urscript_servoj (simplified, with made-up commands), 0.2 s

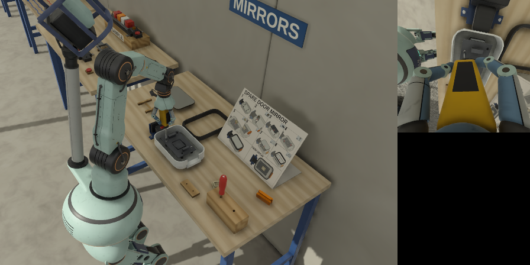R joints -22 -3 123 -5 52 48, 311 123 184, -1 -1 -100, 92 -38 -1, 41, tips 0 -26 146, 33 13 146, -15 18 145. Torso joints 258. Base. Camera -384 -990 1241, 48 59 -65, 79 -61 2
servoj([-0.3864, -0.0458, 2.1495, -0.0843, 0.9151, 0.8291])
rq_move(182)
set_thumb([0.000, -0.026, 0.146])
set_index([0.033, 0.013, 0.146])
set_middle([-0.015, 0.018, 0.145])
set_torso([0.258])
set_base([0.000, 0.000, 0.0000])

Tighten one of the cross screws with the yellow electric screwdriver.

servoj([-0.3866, -0.0462, 2.1470, -0.0803, 0.9150, 0.8436])
rq_move(210)
set_thumb([0.002, 0.006, 0.128])
set_index([-0.021, -0.007, 0.108])
set_middle([0.015, -0.008, 0.118])
set_base([0.000, 0.000, 0.0001])
